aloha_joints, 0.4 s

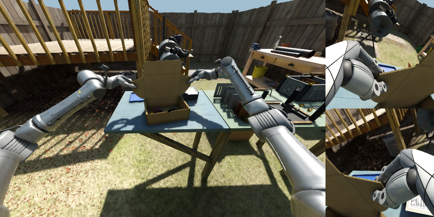R joints 66 39 -19 62 95 -67 29, 830 -169 185, -18 85 -50, 98 21 1, 0, tips 17 41 134, 25 56 135, 6 57 135, -11 56 131. L joints 51 56 -32 106 63 -47 86, 755 169 185, 16 -85 -50, -98 -18 0, 0, tips 17 -41 134, 24 -56 136, 7 -56 134, -11 -55 132. Torso joints 544. Base. Head 0 36. Camera 144 0 458, 81 0 -59, 0 -100 0
[0.897, 0.979, -0.566, 1.853, 1.097, -0.813, 1.508, 0.00, 0.017, -0.041, 0.134, 0.024, -0.056, 0.136, 0.007, -0.056, 0.134, -0.011, -0.055, 0.132, 1.155, 0.680, -0.338, 1.083, 1.663, -1.177, 0.512, 0.00, 0.017, 0.041, 0.134, 0.025, 0.056, 0.135, 0.006, 0.057, 0.135, -0.011, 0.056, 0.131, 0.544, 0.000, 0.000, 0.000, -0.001, 0.620]

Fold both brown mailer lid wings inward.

[0.836, 0.972, -0.556, 1.883, 1.046, -0.668, 1.361, 0.00, 0.017, -0.053, 0.131, 0.023, -0.048, 0.133, 0.007, -0.055, 0.133, -0.011, -0.051, 0.130, 0.942, 0.753, -0.280, 1.444, 1.573, -0.976, 0.595, 0.00, 0.017, 0.051, 0.131, 0.023, 0.049, 0.133, 0.006, 0.055, 0.133, -0.011, 0.054, 0.131, 0.544, 0.000, 0.000, 0.000, -0.002, 0.621]
